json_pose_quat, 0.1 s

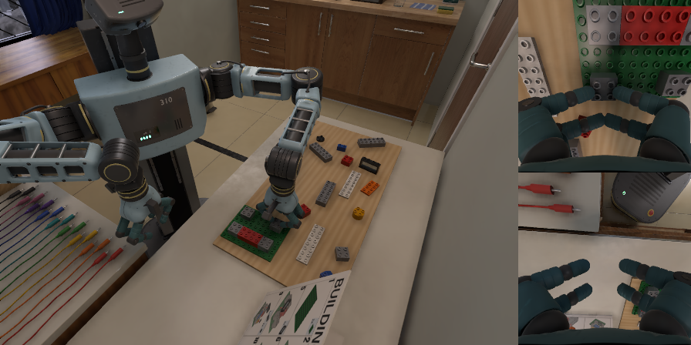R 385 -133 876, 0 0 -100, -50 86 0, 32, tips 19 -24 109, 19 24 109, -19 24 109, -19 -24 109. L 486 178 794, -2 -1 -100, -89 -45 2, 20, tips 19 17 110, 19 -19 109, -19 -7 105, -19 6 104. Base. Camera 870 -124 1451, -61 38 -69, 54 84 -2
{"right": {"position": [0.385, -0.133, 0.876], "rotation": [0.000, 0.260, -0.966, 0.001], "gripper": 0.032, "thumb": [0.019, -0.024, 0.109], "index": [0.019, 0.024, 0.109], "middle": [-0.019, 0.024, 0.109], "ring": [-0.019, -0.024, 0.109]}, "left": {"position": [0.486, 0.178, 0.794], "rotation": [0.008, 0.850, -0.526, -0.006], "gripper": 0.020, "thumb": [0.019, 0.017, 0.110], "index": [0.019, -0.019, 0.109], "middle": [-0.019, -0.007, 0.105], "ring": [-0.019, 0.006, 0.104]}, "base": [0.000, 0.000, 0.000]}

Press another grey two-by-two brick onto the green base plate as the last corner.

{"left": {"position": [0.486, 0.178, 0.792], "rotation": [0.008, 0.850, -0.527, -0.005], "gripper": 0.005, "thumb": [0.019, 0.009, 0.104], "index": [0.019, -0.007, 0.102], "middle": [-0.019, -0.005, 0.104], "ring": [-0.019, 0.005, 0.103]}}
